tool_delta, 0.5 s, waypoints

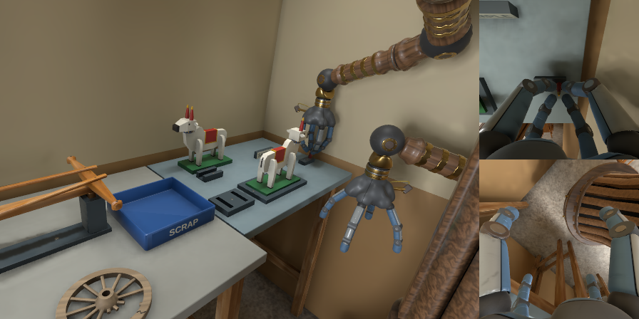R 410 486 709, 1 100 0, -63 0 -78, 195, tips 0 -110 179, 109 0 179, 0 109 179, -109 0 179. L 350 393 1127, 0 100 0, -1 0 100, 22, tips 0 20 179, 20 0 179, 0 -21 179, -21 0 179. Base. Camera 1273, 4 39 92, 99 -11 0

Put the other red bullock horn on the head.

R500500500500500500500t500500500 L500500501499500500496t500497501i495500500m500504500r505500500 B500500500
